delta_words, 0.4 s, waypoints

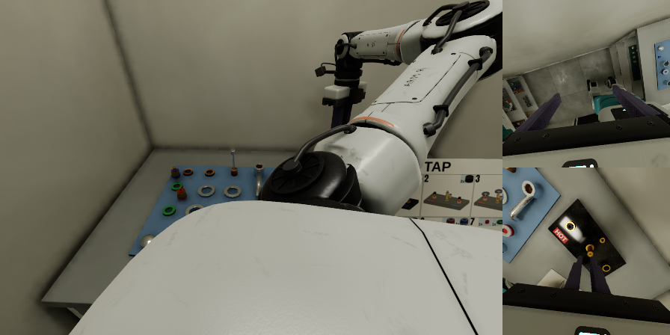R 272 342 605, 6 99 -10, 83 0 56, 19. L -278 11 -237, 0 100 0, 18 0 98, 128. Base. Head -79 37. Camera 1389, 0 60 80, 100 0 0

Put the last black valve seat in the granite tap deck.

R right 94 down 20 near 9 cw 17 close 18 L right 0 B500500500
